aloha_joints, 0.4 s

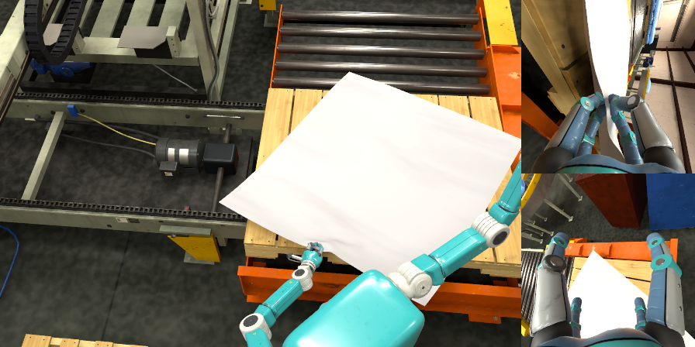R joints -36 89 109 62 17 -107 -172, -2 -900 1259, -6 -71 -70, -3 71 -71, 126, tips 0 -73 123, 72 0 123, 0 72 123, -72 0 123. L joints 55 -3 -80 67 -5 -25 -72, 431 -241 769, 46 -79 -41, 75 10 65, 0, tips 0 8 123, 8 0 125, 0 -6 119, -4 0 122. Torso joints 409. Camera -258 442 2845, 46 -29 -84, -62 -78 -6
[0.960, -0.049, -1.398, 1.164, -0.092, -0.428, -1.254, 0.00, 0.000, 0.008, 0.123, 0.008, 0.000, 0.125, 0.000, -0.006, 0.119, -0.004, 0.000, 0.122, -0.621, 1.554, 1.900, 1.083, 0.294, -1.863, -3.003, 1.00, 0.000, -0.073, 0.123, 0.072, 0.000, 0.123, 0.000, 0.072, 0.123, -0.072, 0.000, 0.123, 0.409]

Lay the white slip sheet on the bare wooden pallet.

[0.996, -0.033, -1.412, 1.194, -0.087, -0.451, -1.227, 0.00, 0.000, -0.021, 0.098, -0.034, 0.000, 0.081, 0.000, 0.029, 0.088, 0.031, 0.000, 0.084, -0.647, 1.556, 1.949, 1.068, 0.295, -1.860, -3.012, 1.00, 0.000, -0.073, 0.123, 0.072, 0.000, 0.123, 0.000, 0.072, 0.123, -0.072, 0.000, 0.123, 0.366]
